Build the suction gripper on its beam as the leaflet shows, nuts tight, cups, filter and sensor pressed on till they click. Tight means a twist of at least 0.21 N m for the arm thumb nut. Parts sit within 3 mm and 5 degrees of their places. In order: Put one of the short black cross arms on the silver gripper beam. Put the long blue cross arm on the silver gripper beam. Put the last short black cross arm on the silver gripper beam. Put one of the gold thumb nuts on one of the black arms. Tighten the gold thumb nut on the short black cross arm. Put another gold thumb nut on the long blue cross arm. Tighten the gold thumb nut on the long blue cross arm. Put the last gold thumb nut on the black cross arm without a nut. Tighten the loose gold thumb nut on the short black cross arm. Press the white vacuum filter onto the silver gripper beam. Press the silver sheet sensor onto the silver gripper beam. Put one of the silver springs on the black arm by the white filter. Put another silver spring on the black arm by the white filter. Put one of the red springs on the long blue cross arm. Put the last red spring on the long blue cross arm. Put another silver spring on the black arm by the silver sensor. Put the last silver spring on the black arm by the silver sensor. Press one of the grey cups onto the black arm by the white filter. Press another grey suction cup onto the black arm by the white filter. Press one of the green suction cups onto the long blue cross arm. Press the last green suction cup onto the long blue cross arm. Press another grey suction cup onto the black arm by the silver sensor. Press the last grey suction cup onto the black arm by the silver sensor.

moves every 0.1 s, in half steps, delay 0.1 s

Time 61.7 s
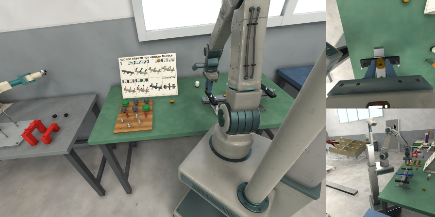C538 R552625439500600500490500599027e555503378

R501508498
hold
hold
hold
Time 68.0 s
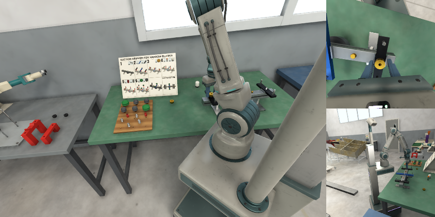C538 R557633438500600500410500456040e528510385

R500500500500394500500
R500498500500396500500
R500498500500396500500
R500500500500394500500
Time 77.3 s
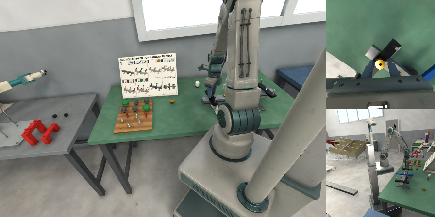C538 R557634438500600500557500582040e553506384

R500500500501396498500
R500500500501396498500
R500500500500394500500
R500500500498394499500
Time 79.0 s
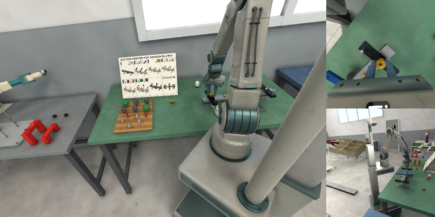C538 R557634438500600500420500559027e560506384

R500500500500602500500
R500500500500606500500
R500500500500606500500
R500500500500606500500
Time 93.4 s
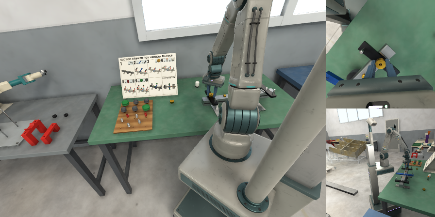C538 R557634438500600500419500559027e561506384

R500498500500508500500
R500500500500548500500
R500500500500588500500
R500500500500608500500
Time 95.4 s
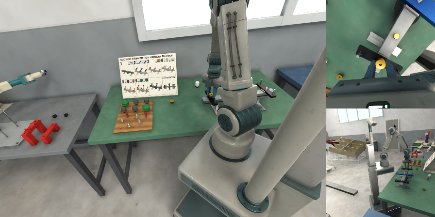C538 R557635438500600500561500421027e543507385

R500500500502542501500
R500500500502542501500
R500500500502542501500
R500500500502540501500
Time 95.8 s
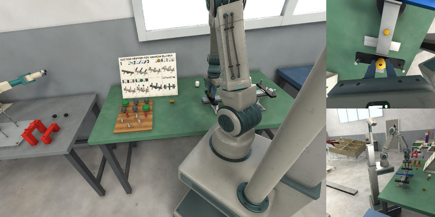C538 R557635438500600500537500407027e541507385

R500500500502540501500
R500500500502542501500
R500500500502542501500
R500500500502542501500
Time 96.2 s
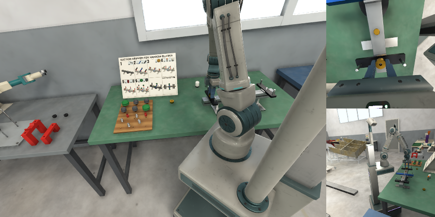C538 R557635438500600500503500400027e538508385

R500500500502540501500
R500500500502532501500
R500500500500500500500
hold
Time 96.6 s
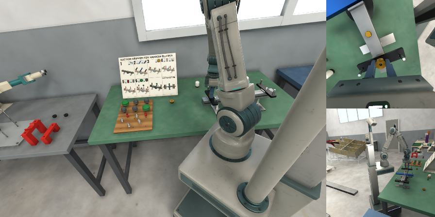C538 R557635438500600500479500402027e536508385

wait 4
R500500500500500500500
R500500500500504500500
hold
hold
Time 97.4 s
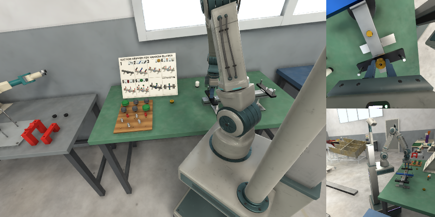C538 R557635438500600500483500401027e537508385

R500500500500502500516
hold
hold
hold
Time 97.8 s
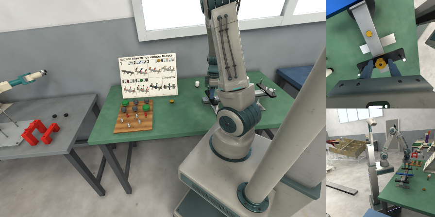C538 R557635438500600500483500402043e537508385

hold
hold
R500482500
R497462501
R484452505500494500500
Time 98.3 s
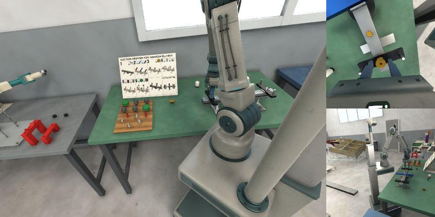C538 R557632438500600500482500402043e537508384

R467456513500486500500
R443472525500474500500
R424492531500462500500
R411510538500450500500
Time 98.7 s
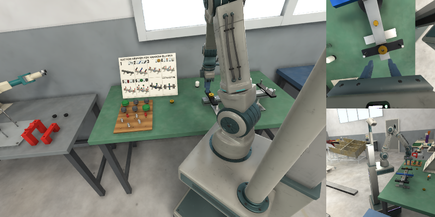C538 R548624442500600500496500400043e537505378

R407520538500442500500
R409526539500436500500
R411530538500434500500
R411532538500434500500
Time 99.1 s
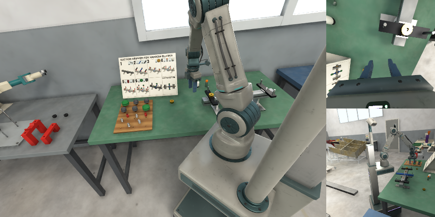C538 R528629450501600500540499408043e529510384

R412534537502434501500
R412538537502438501500
R415542536499444502500
R426546532499452502500
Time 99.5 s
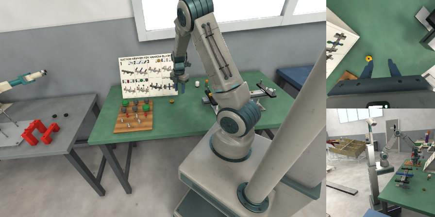C538 R509637458501600500578499437043e521517393

R443548525502464501500
R463542515502476501500
R481534506500486500500
R496518504500494500500
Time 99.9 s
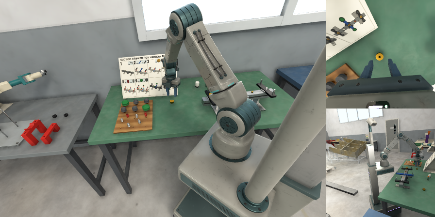C538 R498646463501600500591499458043e515526402

hold
hold
R501500498
hold
hold
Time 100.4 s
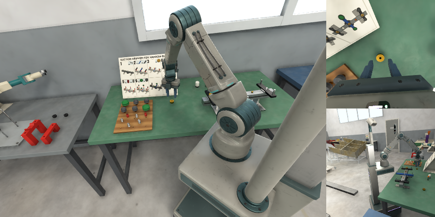C538 R498648463501600500591499459043e514527403

hold
R498512499
R499526497
R499542497
R500548500
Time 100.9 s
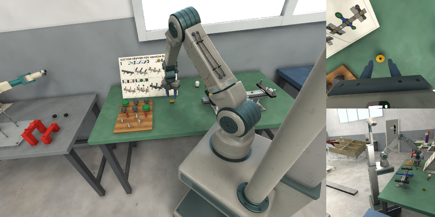C538 R498651463500600500591499459043e513528404

R500542500
R500530500
R500516500
hold
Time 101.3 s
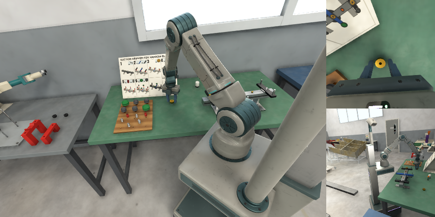C538 R498659463501600500591499459043e512533408

hold
hold
R500498500502500501460
R500500500502500501460
R501500498500500500460
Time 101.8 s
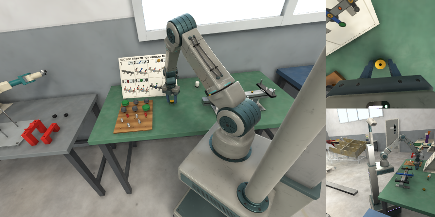C538 R498660463500600500591500459041e512533408

hold
hold
hold
R502482501
R505462498500498500500
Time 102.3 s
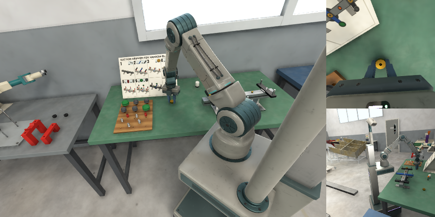C538 R498660463500600500591500459027e512533408

R520438487500490500500
R539426475500482500500
R563424464500472500500
R579430459498464499500
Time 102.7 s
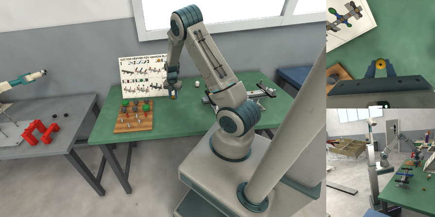C538 R501650461500600501593500464027e517525402

R589440457498460499500
R592448459498456499500
R596454461498452499500
R598456464498450499500
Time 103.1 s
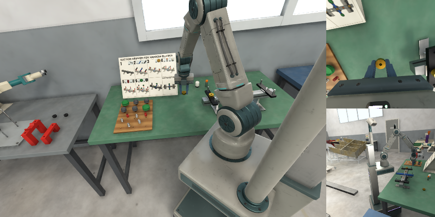C538 R520635451500600500600500494027e532512392

R598458469500450500500
R600460474501450498500
R602462479499448497500
R604466485498448499500
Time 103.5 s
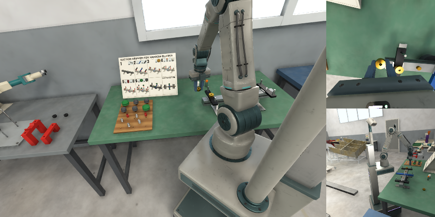C538 R541626444500600501595500532027e546505381

R606470488500450500500
R606472493501450498500
R608476498499450497500
R611486502498454499500
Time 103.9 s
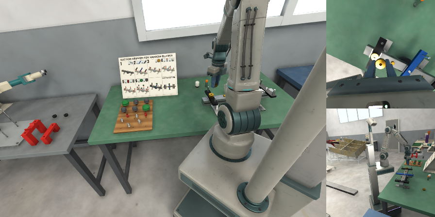C538 R561620442499600500579500561027e554503375

R610502508500458500500
R602516511501464498500
R580534511501470498500
R554546509501478498500
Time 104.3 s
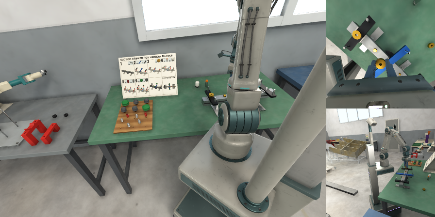C538 R585618442499600500555500584027e560504380

R528546507501484498500
R512538504500490500500
R503520499500496500500
R500506500
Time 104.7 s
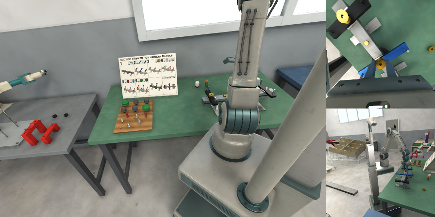C538 R595628444500600500541500591027e565508388

hold
hold
hold
R501500498
R506500496
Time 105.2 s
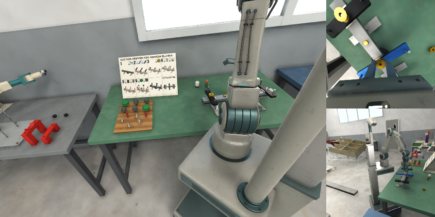C538 R595629444500600500541500591027e565508389

R511500496
R512500495
R510502494
R509502496
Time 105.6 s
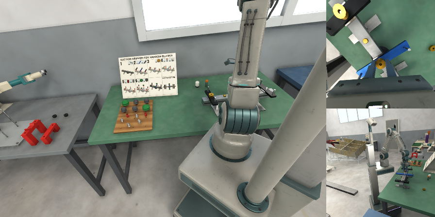C538 R597629443500600500541500591027e566508389

R511504496
R508506497
R503508499
R500510500
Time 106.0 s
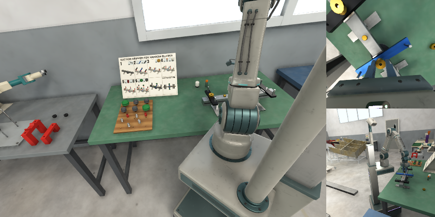C538 R599630443500600500541500591027e567509389

R500512500
R500512500
R500512500
R500510500
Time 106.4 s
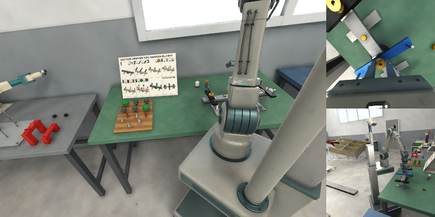C538 R599633443500600500541500591027e567510391

R498510499
R498516499
R500500500
hold
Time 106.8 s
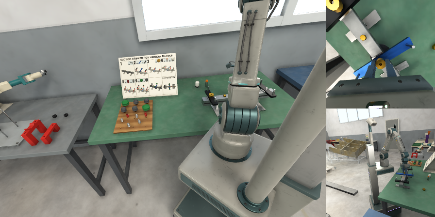C538 R599633443500600500541500591027e568510392

hold
hold
hold
hold
R498500499500544500500
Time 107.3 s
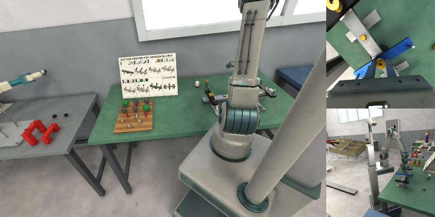C538 R599633443500600500541500591027e568510391

R498500499500586500500
R498500499500604500500
R498500499500606500500
R498500499500606500500
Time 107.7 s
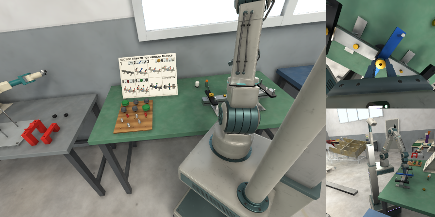C538 R599633442500600500580500560027e564510393

R498500499500604500500
R498500499500604500500
R498500499500604500500
R498500499500606500500
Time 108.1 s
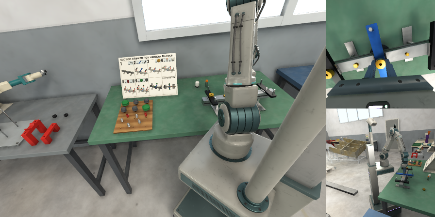C538 R599633442500600500599500485027e559511396

R500500500502606501500
R500500500502604501500
R500500500500604500500e462514521
R498500499500606500500
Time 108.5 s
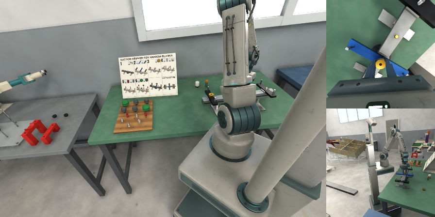C538 R599633442500600500560500420027e553513399

R498500499502606501500
R498500499502604501500
R498500499500604500500
R498500499500606500500
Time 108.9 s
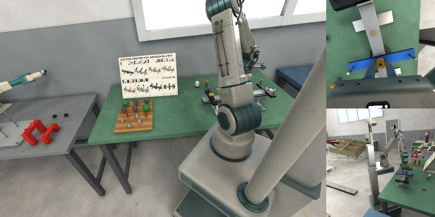C538 R599633443500600500495500400027e545517404

R498500499500606500500
R498500499500604500500
R498500499500604500500
R498500499500604500500e457536528
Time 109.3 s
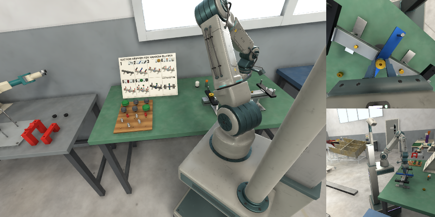C538 R599633443500600500419500441027e537522409

R498500499500604500500
R498500499500606500500
R498500499500598500500
R498500499500562500500
